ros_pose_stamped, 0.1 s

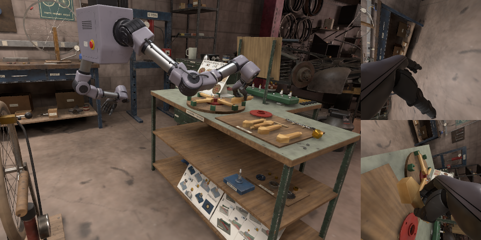R 581 -481 934, 57 -6 -82, 10 99 0, 19, tips 15 30 124, 22 64 125, 5 64 125, -12 42 56, -28 39 52. L 188 446 668, -52 1 -85, -22 -97 12, 96, tips 15 12 123, 26 -105 124, 5 -106 125, -16 -106 122, -40 -102 103. Base. Camera -527 -1186 1232, 63 70 -33, 75 -66 4
right_pose: {position: {x: 0.5805, y: -0.4811, z: 0.9342}, orientation: {x: 0.049, y: 0.952, z: -0.017, w: 0.300}}
right_gripper: {position: 0.0193}
right_thumb: {thumb_x: 0.0150, thumb_y: 0.0297, thumb_z: 0.1240}
right_index: {index_x: 0.0220, index_y: 0.0643, index_z: 0.1254}
right_middle: {middle_x: 0.0050, middle_y: 0.0638, middle_z: 0.1251}
right_ring: {ring_x: -0.0117, ring_y: 0.0419, ring_z: 0.0558}
right_little: {little_x: -0.0276, little_y: 0.0394, little_z: 0.0515}
left_pose: {position: {x: 0.1883, y: 0.4456, z: 0.6675}, orientation: {x: 0.954, y: -0.124, z: -0.271, w: 0.029}}
left_gripper: {position: 0.0960}
left_thumb: {thumb_x: 0.0150, thumb_y: 0.0120, thumb_z: 0.1231}
left_index: {index_x: 0.0259, index_y: -0.1054, index_z: 0.1244}
left_middle: {middle_x: 0.0050, middle_y: -0.1062, middle_z: 0.1253}
left_ring: {ring_x: -0.0161, ring_y: -0.1064, ring_z: 0.1217}
left_little: {little_x: -0.0397, little_y: -0.1020, little_z: 0.1032}
base: {forward: 0.0000, left: 0.0000, turn_left: 0.000}

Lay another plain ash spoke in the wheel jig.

right_pose: {position: {x: 0.5806, y: -0.4812, z: 0.9341}, orientation: {x: 0.049, y: 0.952, z: -0.016, w: 0.300}}
right_gripper: {position: 0.0045}
right_thumb: {thumb_x: 0.0191, thumb_y: 0.0605, thumb_z: 0.1110}
right_index: {index_x: 0.0210, index_y: 0.0467, index_z: 0.1193}
right_middle: {middle_x: 0.0050, middle_y: 0.0472, middle_z: 0.1172}
right_ring: {ring_x: -0.0116, ring_y: 0.0419, ring_z: 0.0557}
right_little: {little_x: -0.0273, little_y: 0.0395, little_z: 0.0515}
left_pose: {position: {x: 0.1884, y: 0.4455, z: 0.6675}, orientation: {x: 0.954, y: -0.124, z: -0.271, w: 0.030}}
base: {forward: 0.0000, left: 0.0000, turn_left: 0.004}
